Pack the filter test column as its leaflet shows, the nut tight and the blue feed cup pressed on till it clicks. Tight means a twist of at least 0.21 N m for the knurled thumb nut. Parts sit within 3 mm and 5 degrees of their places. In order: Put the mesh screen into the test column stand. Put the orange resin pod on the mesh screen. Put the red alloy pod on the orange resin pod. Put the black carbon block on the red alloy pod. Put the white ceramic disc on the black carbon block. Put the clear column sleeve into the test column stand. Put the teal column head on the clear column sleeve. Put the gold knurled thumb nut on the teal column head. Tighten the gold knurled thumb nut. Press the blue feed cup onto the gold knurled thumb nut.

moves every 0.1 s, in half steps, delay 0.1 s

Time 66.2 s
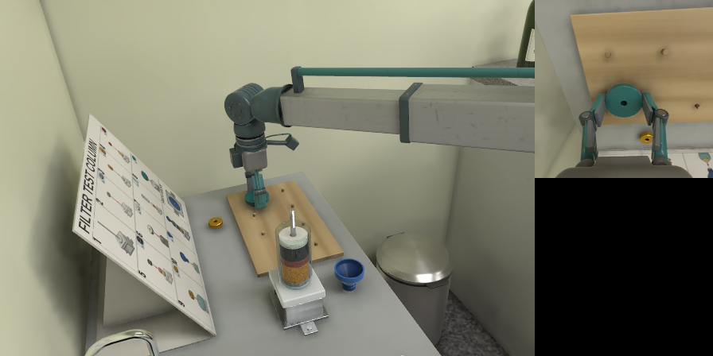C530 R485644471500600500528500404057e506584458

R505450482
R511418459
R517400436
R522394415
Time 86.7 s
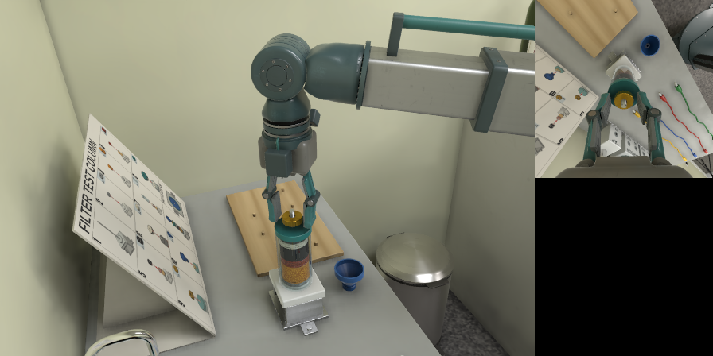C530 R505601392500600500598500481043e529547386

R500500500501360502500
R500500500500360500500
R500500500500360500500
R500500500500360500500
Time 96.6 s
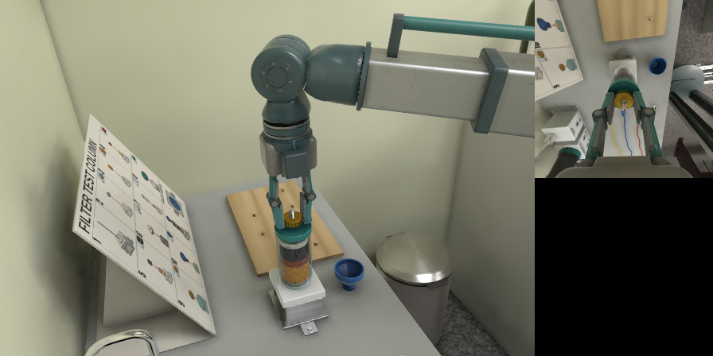C530 R505602392500600500600500501030e529548386

R500500500500650500500
R500500500500650500500
R500500500500650500500
R500500500500650500500
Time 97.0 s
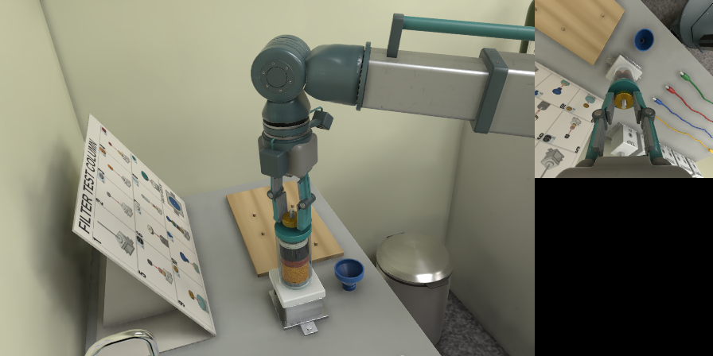C530 R505602392500600500569500427030e529548386

R500500500500650500500
R500500500500650500500
R500500500500650500500
R500500500500650500500
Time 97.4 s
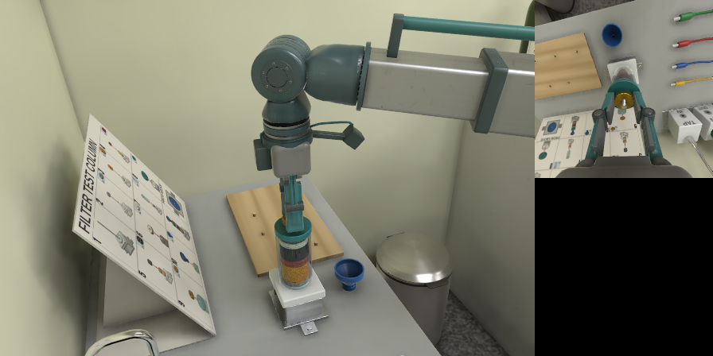C530 R505602392500600500493500400030e529548386

R500500500500650500500
R500500500500650500500
R500500500500650500500
R500500500500650500500
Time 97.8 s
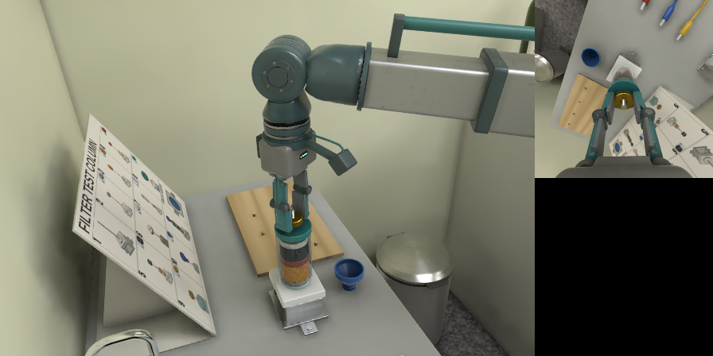C530 R505602392500600500422500438030e529548386

R500500500500650500500
R500500500500650500500
R500500500500650500500
R500500500499650498500
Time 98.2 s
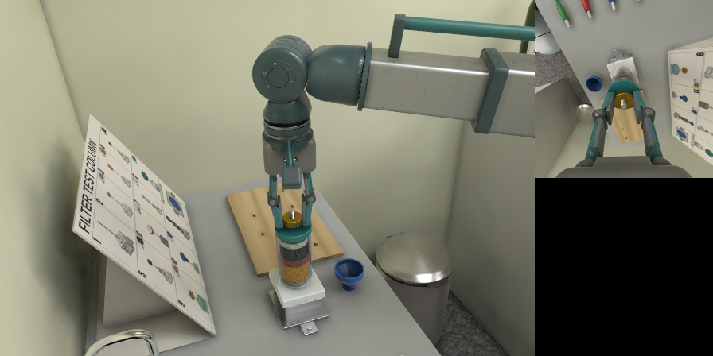C530 R505602392499600500401499516030e529548386

R500500500499650498500
R500500500499650498500
R500500500500650500500
R500500500500642500513
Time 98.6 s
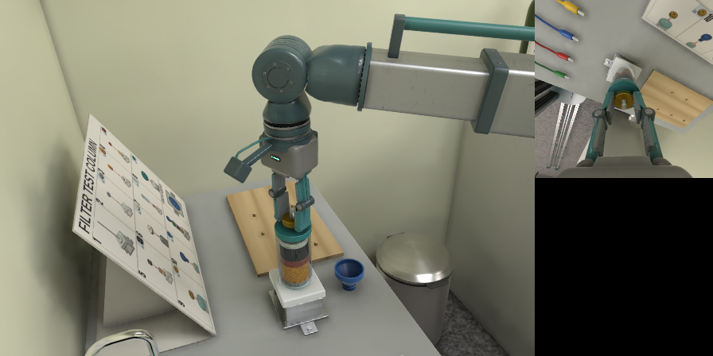C530 R505602392500600500445500583030e529548386

R500500500500604500500
R500500500500560500500
hold
R500500500500498500500
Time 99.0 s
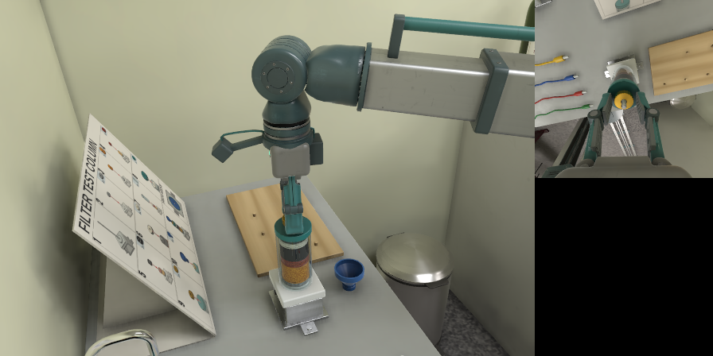C530 R505602392500600500497500600043e529548386

R500500500500454500500
R500500500500408500500
R500500500500374500500
R500500500500358500500
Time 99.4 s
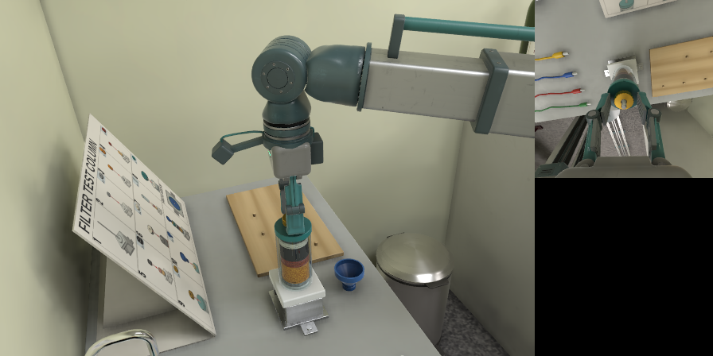C530 R505602392500600500470500595043e529548386

R500500500500352500500
R500500500500350500500
R500500500500350500500
R500500500500350500500
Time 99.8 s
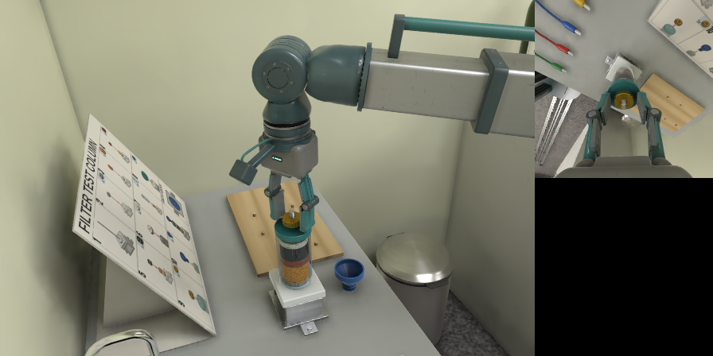C530 R505602392500600500410500544043e529548386

R500500500500350500500
R500500500500350500500
R500500500500350500500
R500500500502350499500
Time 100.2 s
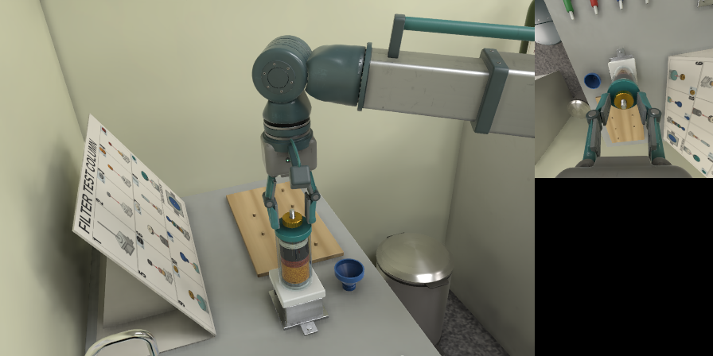C530 R505602392500600500407499464043e529548386

R500500500502350499500
R500500500502350499500
R500500500500350500500
R500500500500350500500
